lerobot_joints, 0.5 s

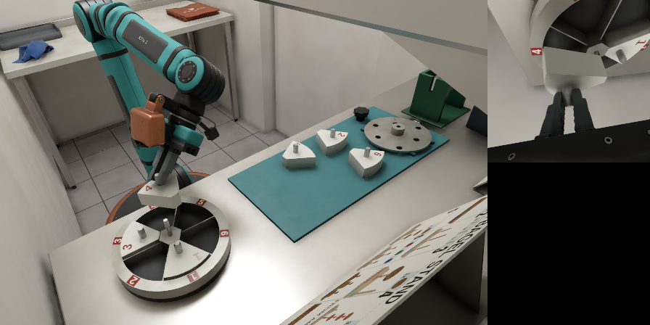R joints -1 -25 124 -46 77 91, 432 -148 143, 14 -70 -70, 98 18 1, 13. Camera 982 -316 583, -64 46 -61, 63 77 -7
{"j1.pos": -1.4, "j2.pos": -24.8, "j3.pos": 124.0, "j4.pos": -46.3, "j5.pos": 76.7, "j6.pos": 91.0, "grip.pos": 12}

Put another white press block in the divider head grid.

{"j1.pos": 1.4, "j2.pos": -20.5, "j3.pos": 124.6, "j4.pos": -46.5, "j5.pos": 81.9, "j6.pos": 102.0, "grip.pos": 0}
